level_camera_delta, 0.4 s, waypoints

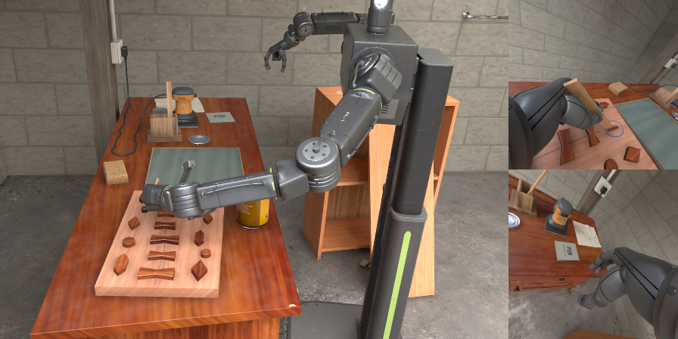R 102 491 1893, -1 100 0, -86 0 51, 50, tips 13 8 105, 20 70 105, 6 71 106, -9 34 55, -18 33 50. L -208 611 1097, 7 47 88, 100 -2 -6, 0, tips 12 -30 104, 20 -41 105, 5 -44 106, -9 -36 47, -18 -35 43. Base. Camera 720, 2 44 90, 100 -4 0

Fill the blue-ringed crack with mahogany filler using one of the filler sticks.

R500500500500500500501t500500500i500500500m500500500r500500500l500500500 L501502527500500500499t502483494i498505498m499507497r500501500l500500500 B500500500
